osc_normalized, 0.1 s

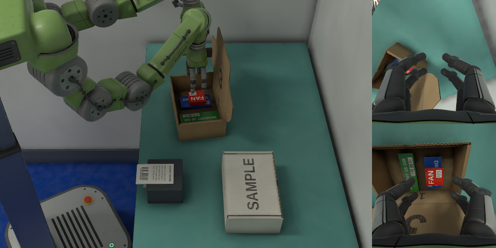R 574 -59 119, 0 0 -100, 37 93 0, 73, tips 18 -45 146, 18 44 147, -18 45 146, -18 -45 147. L 662 93 166, 8 -10 -99, 95 32 4, 31, tips 18 24 147, 18 -24 146, -18 -23 146, -18 23 146. Base. Camera -121 -1212 1355, 33 59 -74, 87 -49 0

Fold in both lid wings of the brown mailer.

[0.000, 0.000, 0.000, 0.000, 0.000, 0.000, -0.17, 0.000, 0.000, 0.000, 0.000, 0.000, 0.000, 0.000, 0.000, 0.000, 0.000, 0.000, 0.000, 0.060, -0.019, 0.022, -0.009, -0.020, -0.215, 0.50, 0.000, 0.000, 0.000, 0.000, 0.000, 0.000, 0.000, 0.000, 0.000, 0.000, 0.000, 0.000, 0.000, 0.000, 0.000]
